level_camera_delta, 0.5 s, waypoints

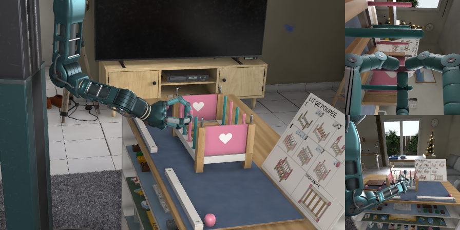R 95 637 1633, 100 1 8, 5 -88 -48, 12, tips 0 -14 135, 12 7 135, -13 7 136. Base. Camera 795, 1 36 93, 100 -4 0

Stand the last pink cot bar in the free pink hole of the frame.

R500500500500500500524t500488502i511506501m490506501 B500500500
